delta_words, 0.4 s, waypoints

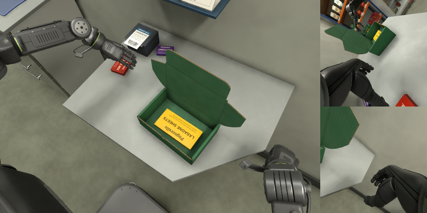R 272 633 134, 3 100 5, 64 -6 77, 35, tips 12 16 105, 17 63 105, 3 63 105, -10 64 102, -23 65 91. L -207 637 539, 18 95 26, -86 3 52, 81, tips 13 10 103, 18 -88 105, 3 -89 105, -11 -90 102, -24 -88 86. Base. Camera 751, -7 89 46, 100 8 0

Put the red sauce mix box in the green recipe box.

R right 0 open 1t500500500m500500500r500499500l500500500 L left 34 down 41 away 71 tipaway 4 ccw 7 tipright 1t500500500i500498500m500501500r500500500l500500500 B500500500
